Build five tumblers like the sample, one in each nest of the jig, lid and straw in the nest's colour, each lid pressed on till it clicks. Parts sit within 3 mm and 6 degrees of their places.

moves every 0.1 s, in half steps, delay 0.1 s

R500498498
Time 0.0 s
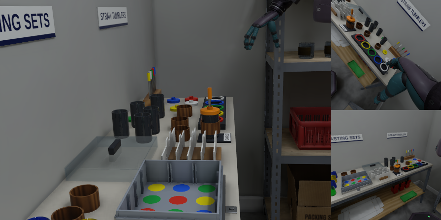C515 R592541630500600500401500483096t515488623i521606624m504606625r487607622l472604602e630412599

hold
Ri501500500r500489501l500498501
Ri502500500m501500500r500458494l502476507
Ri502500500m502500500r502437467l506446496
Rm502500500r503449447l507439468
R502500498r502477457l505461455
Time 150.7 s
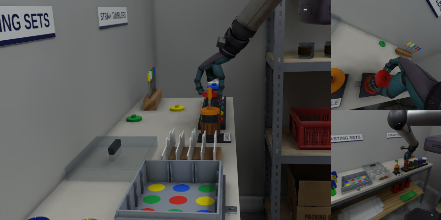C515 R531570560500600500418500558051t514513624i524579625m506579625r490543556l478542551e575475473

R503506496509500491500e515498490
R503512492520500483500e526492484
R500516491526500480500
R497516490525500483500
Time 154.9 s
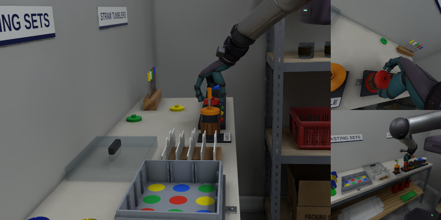C515 R532575560502600503418500558065t514505624i526586626m507586625r490542557l478541551e581487470

R433444532498514501500t501498500i498503500m500503500r500499504
R401468547498518501500r500500503l500500502
R381494557499520503500t500503500r500500502l500500502
R373518559501522502500r500500502
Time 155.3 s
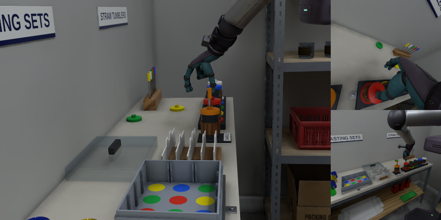C515 R521568564502600502423501564078t515500624i524593626m507593625r490540562l478539556e572475474

R371528560501522502500r500500502
R377532558499524503500r500500502l501500502
R383532557499522503500r500500502e395410670
R394528551499520503500r500500502l500500502
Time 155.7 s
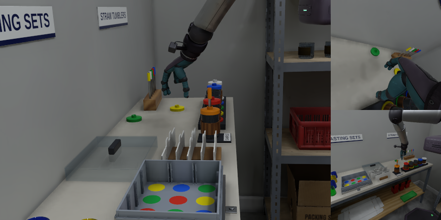C515 R501573573503600501432501573077t515501624i524592626m507592625r490540565l479539558e554467492

R400520546500516504500l500500501
R404510541500516504500
R402510542500516504500
R393518547500518504500
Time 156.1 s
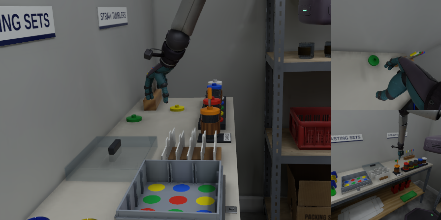C515 R484577580501600501439500579077t515501624i524592626m507592625r490540566l479539560e540451527

R394532551499518503500
R403548548498518501500
R427554538498514501500
R458552524498510501500
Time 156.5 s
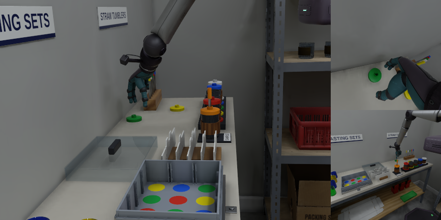C515 R467583588501600500447500585077t515501624i524592626m507592625r490540566l479539560e537458553

R481540512
R495524503
hold
hold
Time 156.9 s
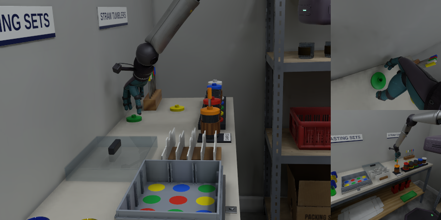C515 R463589590500600500450500587077t515501624i524592626m507592625r490540566l479539560e537470559

hold
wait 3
R503506501t500507500i500496499m500495500
R503516501
R503524501t500506500i500496500m500495500
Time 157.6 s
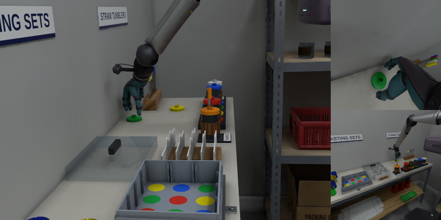C515 R463590590500600500450500587074t515502624i524591626m506591625r490540566l479539560e537471558

R503528501t500506500i500493500m500495500
R503530501t500505500m500495500e499538494
R503526501t500505500i500495500m500495500
R500518500t500504500i500495500m500495500
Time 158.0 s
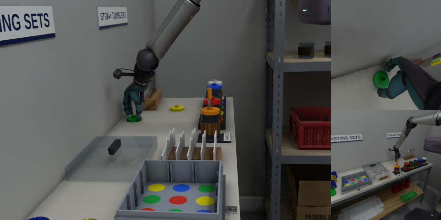C515 R463594590500600500450500587059t515510624i523583625m506584625r490540566l479539560e537475558

R502512499t500504500i500495500m500495500
Rt500499500i500500501m500495500
R504506500t500505500i500499500m500499500
Rt501511499i500496499m500497499r500500497l500500498
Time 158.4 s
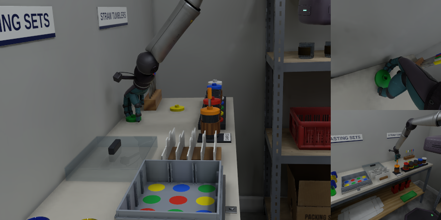C515 R463596590500600500450500587054t515511624i524580626m506580625r490540566l479539560e537478558

Rt501517498i500494499m500495499l501500497
Rr500500497
R504504500500502500500i499492500m500493499r500500497l501501497
Rr500500497
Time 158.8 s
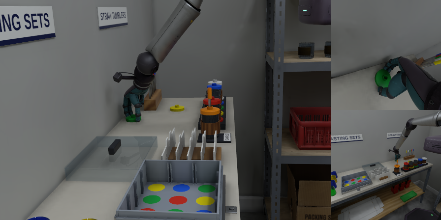C515 R463596590500600500450500587052t515513624i524580625m506580625r490540563l479539557e537478558

Rr500500497l500500498
Rr500500497l500500498
hold
Rt502515499r500501497l500501498
hold
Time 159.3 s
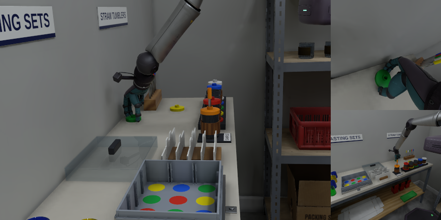C515 R463596590500600500451499587051t515513624i524580625m506580625r491540559l479540553e537478557

R508494503
R515476503r499501499l500501499
R536456504500496500500
R565436509
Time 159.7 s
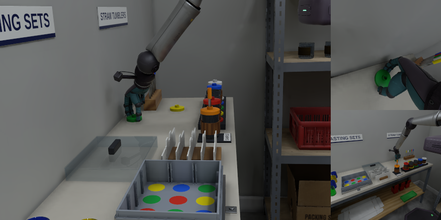C515 R464595590500600500450500587051t515514624i524580626m506580625r490541557l478541552e537477557

R599432512500492500500r500502499
R621436516500492500500e505400410
R626448516500492500500
R616460514499494498500
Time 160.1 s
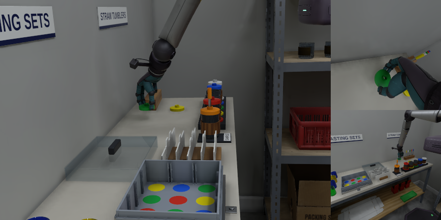C515 R478585592499600500446499584051t515514624i524580626m506580625r490543556l478541551e537460550

R602466514e522550313
R594464516499496498500e535582317
R601456520500494500500
R611448519501492502500
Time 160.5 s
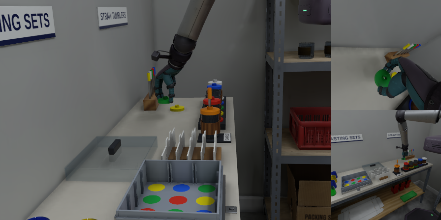C515 R496580593501600500444501583051t515514624i524580626m506580625r490543556l478541551e540464520

R621444520502490504500e553586394
R627446519502490504500e547578421
R630448520501490502500e538564444
R629456518501492502500
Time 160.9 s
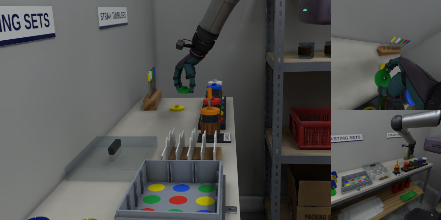C515 R515572596500600500440500580051t515514624i524580626m506580625r490543556l478541551e548477501

R622468518500492500500
R607484514500494500500
R575504510
R547516507
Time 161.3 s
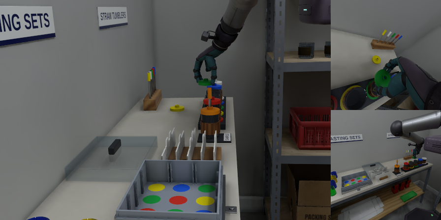C515 R534567599499600501437499577051t515514624i524580626m506580625r490543556l478541551e552486497

R522518504500498500500
hold
hold
Rt500515498
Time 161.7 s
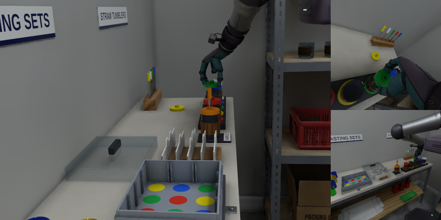C515 R537570599499600501436499577051t515514624i524580626m506580625r490543556l478541551e553491497

hold
hold
hold
R502506499502500490500
R503512496504502482500
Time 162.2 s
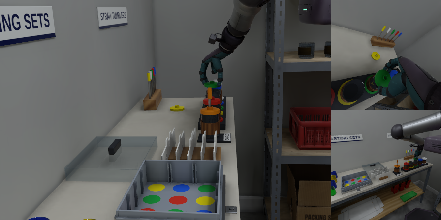C515 R538570599499600501436499577051t515514624i524580626m506580625r490543556l478541551e554491497

R499516494509502477500
R497516495512500480500
R498512496510500486500
R500510500
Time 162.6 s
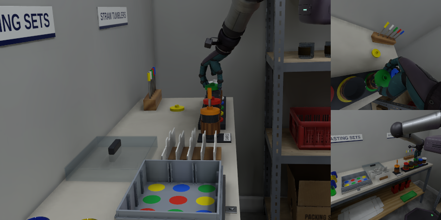C515 R538572599510599504437503577051t515514624i524580626m506580625r490543556l478541551e554488495

R504508503
R507506505500500500500
R508506507495500507500
R511506508490500514500
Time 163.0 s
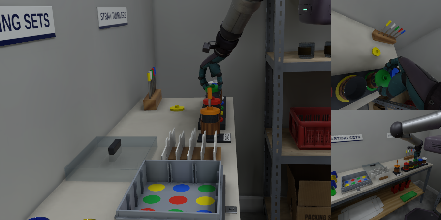C515 R538573599513599507437503577051t515514624i524580626m506580625r490543556l478541551e554488495

R509506509485500519500
R508506507483500520500
R505506504488498515500
hold
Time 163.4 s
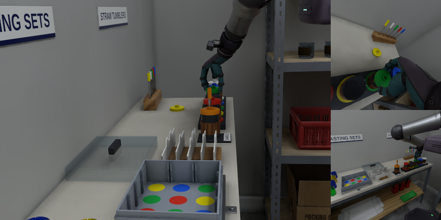C515 R539575599505600500436503577051t515514624i524580626m506580625r490543556l478541551e553493497

hold
hold
hold
R501504502t502520497i499490499m500491499
R501510502t504537490i498481496m499483496r500499501l500500501
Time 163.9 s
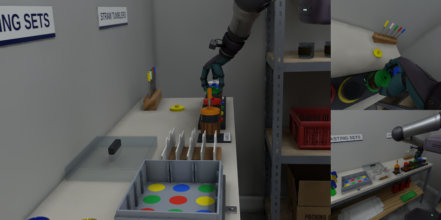C515 R539575599501600498436502577051t515514624i524580626m506580625r490543556l478541551e553495499

R500516500t506553478i497471493m499474492
R502520499t506554477i498472492m499474491
R503526501t506555476i498470492m500473491r500501499l500500499
R501530502
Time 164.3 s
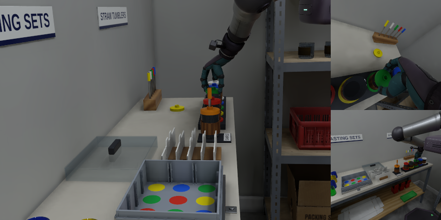C515 R538576599501600498436502577049t515515624i523579625m506579625r490542557l478541552e553495499

R500530500i497471492m499472490
R502528499
R502528499
R502524499
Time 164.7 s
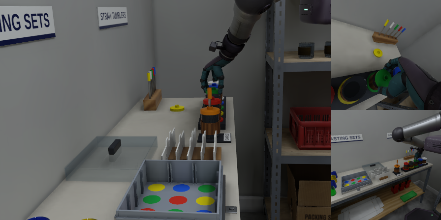C515 R538577600500600498436502577049t515514624i525577625m505577624r490543556l478541551e553496499

R502514499
R502506499
R502500499
R502498499
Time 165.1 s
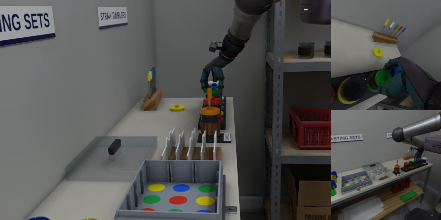C515 R538577599500600498436502577048t515514624i526577625m504577624r490543556l478541551e553496499

R502498499
hold
hold
R503498501
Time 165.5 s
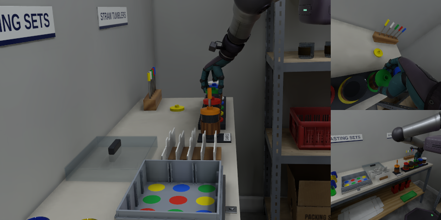C515 R538577599501600498436502577048t515514624i526577625m504577624r490543556l478541551e553496499

hold
hold
Rt503531493i497486498m501486497
R501496502t501500500i500499500m500499500
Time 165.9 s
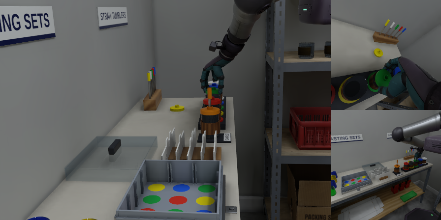C515 R538577599501600498436502577048t514514624i526577625m504578624r490543556l478541551e553496499

Rt500498500i500502500m500502500
R501492502t500496500i500504500m500504500
R502478504t500490499i500510500m500510500r500499502l500500501
R498462505t500484499i499517500m501518500r500500504l501497503
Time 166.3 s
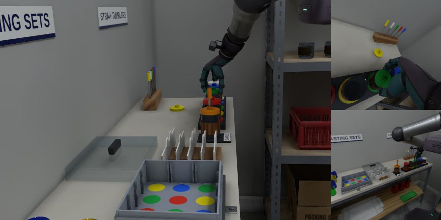C515 R538576599501600498436502577056t515510624i526581625m504581625r490543556l478541551e553495499

R475448517500498500500t500490499i499510500m502511500r500499505l501498505
R448444534t500497500i498503500m502503500r500497505l501499503
R419462551501496502500t501503501r500497504l500500502
R400490563501494502500r500498503l500500502
